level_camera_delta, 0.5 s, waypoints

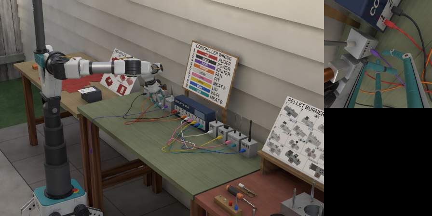R 2 1284 2994, 35 91 24, -75 42 -50, 49, tips 0 53 154, 17 10 200, -17 10 200. Base. Camera 1330, 0 40 92, 100 0 0

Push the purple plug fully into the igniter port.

R500500500500500500469t500500500i484491498m516491498 B500500500
